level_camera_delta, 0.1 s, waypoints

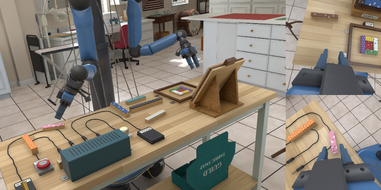R -434 511 1134, -54 83 -10, -17 0 99, 41. L 297 475 1655, 32 82 -47, -83 0 -56, 37. Camera 585, -3 36 93, 100 8 0

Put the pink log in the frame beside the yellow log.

R470529494 L499500500500500500500
